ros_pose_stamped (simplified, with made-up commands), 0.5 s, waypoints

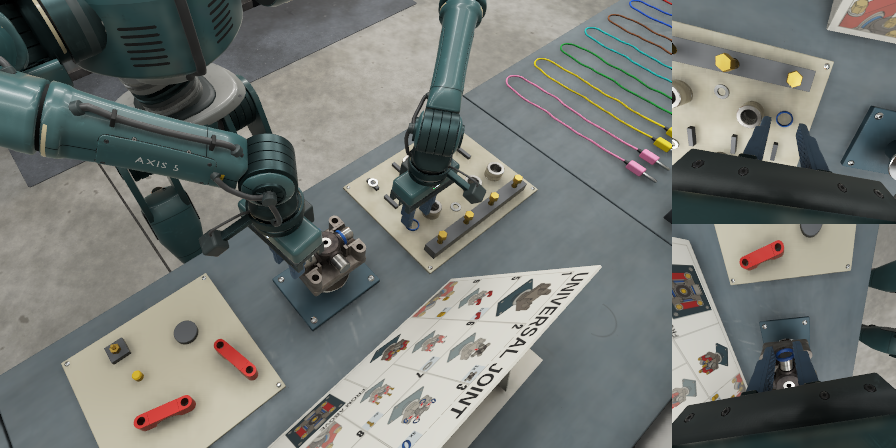R 476 -64 141, 1 3 -100, -99 -12 -1, 26. L 488 204 40, 0 1 -100, -1 -100 -1, 36. Base. Camera 761 -211 716, -43 35 -83, 62 78 1
right_pose: {position: {x: 0.4756, y: -0.0643, z: 0.1407}, orientation: {x: -0.748, y: 0.664, z: 0.006, w: 0.015}}
right_gripper: {position: 0.0255}
left_pose: {position: {x: 0.4879, y: 0.2042, z: 0.0398}, orientation: {x: -1.000, y: 0.005, z: 0.001, w: 0.005}}
left_gripper: {position: 0.0360}
base: {forward: 0.0000, left: 0.0000, turn_left: 0.000}

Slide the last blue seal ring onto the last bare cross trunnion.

right_pose: {position: {x: 0.4752, y: -0.0615, z: 0.1267}, orientation: {x: -0.710, y: 0.704, z: -0.003, w: 0.004}}
right_gripper: {position: 0.0217}
left_pose: {position: {x: 0.4876, y: 0.2048, z: 0.0395}, orientation: {x: -1.000, y: 0.005, z: 0.001, w: 0.005}}
base: {forward: -0.0003, left: -0.0002, turn_left: 0.000}
